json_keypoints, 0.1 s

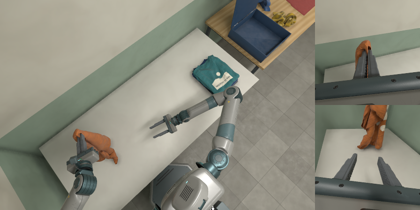R 475 -126 1019, 31 86 -39, 93 -36 -3, 62. L 608 209 1478, 83 -27 -49, -22 -96 15, 4. Base. Camera 220 53 2425, 26 -23 -94, -67 -74 -1
{"right": {"points": [437.7, -229.4, 1066.5, 437.3, -111.2, 1020.7, 513.5, -140.2, 1018.1]}, "left": {"points": [508.3, 241.8, 1536.9, 605.2, 197.7, 1480.3, 610.5, 220.6, 1476.6]}, "base": [0.0, 0.0, 0.000]}

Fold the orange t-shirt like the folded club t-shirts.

{"right": {"points": [436.8, -230.8, 1061.0, 437.2, -111.3, 1018.9, 513.7, -139.6, 1018.3]}, "left": {"points": [507.5, 245.4, 1551.1, 606.3, 199.5, 1499.8, 611.6, 219.1, 1496.6]}, "base": [0.1, 0.0, 0.000]}
